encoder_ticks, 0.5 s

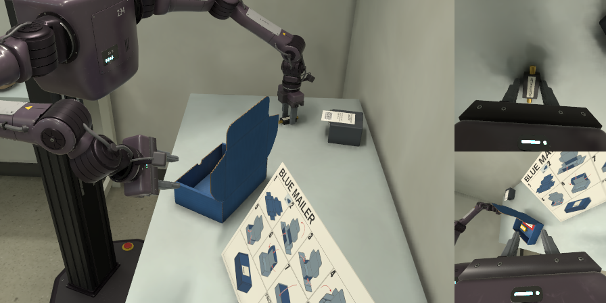R joints 86 93 -85 107 -54 44 -74, 457 -305 1124, 25 78 -58, 35 -63 -69, 45. L joints 74 57 -111 51 -56 14 -42, 478 545 815, 0 0 -100, 74 -67 0, 43. Torso joints 803. Base. Camera 869 -1000 1702, -32 77 -55, 92 38 0
3025,3103,1077,3260,1437,2550,1201,45,2885,2702,784,2630,1409,2206,1566,43,803,0,0,2048

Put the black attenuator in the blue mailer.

3025,3103,1077,3260,1437,2550,1201,45,2886,2702,783,2629,1407,2207,1562,0,803,0,0,2048
